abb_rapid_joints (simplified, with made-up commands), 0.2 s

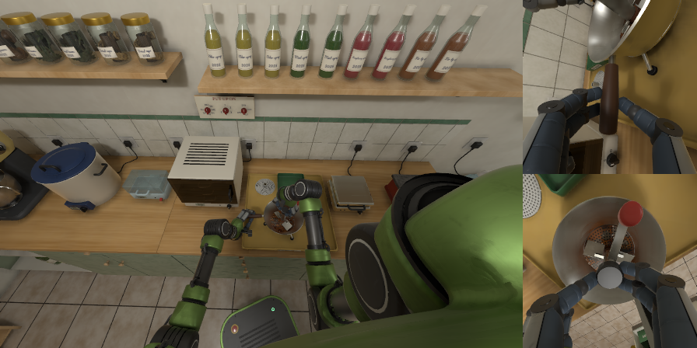R joints 18 -8 117 31 -84 130, 442 -284 1042, -1 -1 -100, -82 -58 1, 23, tips 0 -22 143, 12 20 146, -12 16 145. L joints -31 4 84 22 -71 -21, 502 -140 983, 48 -76 -44, -46 21 -86, 17, tips 0 18 145, 12 -17 146, -12 -15 146. Torso joints 824. Base. Camera 103 -30 1824, 58 -24 -78, -38 -92 0
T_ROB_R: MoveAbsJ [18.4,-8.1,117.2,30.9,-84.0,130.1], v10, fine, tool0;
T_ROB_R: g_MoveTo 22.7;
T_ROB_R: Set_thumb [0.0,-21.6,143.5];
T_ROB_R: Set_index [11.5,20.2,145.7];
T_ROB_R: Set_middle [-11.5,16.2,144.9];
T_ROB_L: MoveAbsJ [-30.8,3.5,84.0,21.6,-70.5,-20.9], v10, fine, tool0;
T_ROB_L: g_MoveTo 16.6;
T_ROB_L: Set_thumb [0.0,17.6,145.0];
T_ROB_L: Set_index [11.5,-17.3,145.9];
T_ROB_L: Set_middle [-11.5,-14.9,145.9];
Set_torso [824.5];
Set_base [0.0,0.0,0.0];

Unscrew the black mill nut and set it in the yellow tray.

T_ROB_R: MoveAbsJ [20.8,-2.0,111.1,41.8,-105.1,101.2], v300, fine, tool0;
T_ROB_R: g_MoveTo 8.1;
T_ROB_R: Set_thumb [0.0,4.4,131.5];
T_ROB_R: Set_index [11.5,-2.8,136.7];
T_ROB_R: Set_middle [-11.5,-2.8,136.9];
T_ROB_L: MoveAbsJ [-30.7,3.5,84.1,21.6,-70.5,-21.0], v10, fine, tool0;
T_ROB_L: g_MoveTo 1.3;
T_ROB_L: Set_thumb [0.0,6.5,140.8];
T_ROB_L: Set_index [11.5,-6.2,141.9];
T_ROB_L: Set_middle [-11.5,-9.7,143.9];
